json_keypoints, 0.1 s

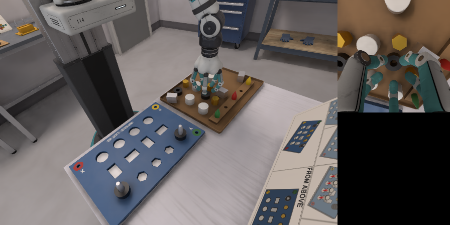R 572 190 59, 0 0 -100, 87 -50 0, 46, tips 0 -31 147, 29 -9 146, 18 25 147, -18 25 147, -29 -9 146. Camera 874 -326 513, -51 48 -71, 74 67 -8
{"arm": {"points": [572.0, 190.2, 178.7, 543.1, 206.8, 58.8, 600.4, 173.9, 58.6], "thumb": [0.0, -31.5, 146.9], "index": [28.9, -9.1, 146.4], "middle": [18.1, 25.1, 146.6], "ring": [-18.1, 24.8, 146.5], "little": [-29.1, -9.3, 146.1]}}

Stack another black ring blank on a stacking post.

{"arm": {"points": [571.7, 190.3, 171.6, 542.7, 206.9, 51.7, 600.1, 174.0, 51.6], "index": [29.1, -9.2, 146.5], "middle": [17.9, 24.6, 146.5], "ring": [-18.1, 25.0, 146.5], "little": [-28.6, -9.2, 146.0]}}
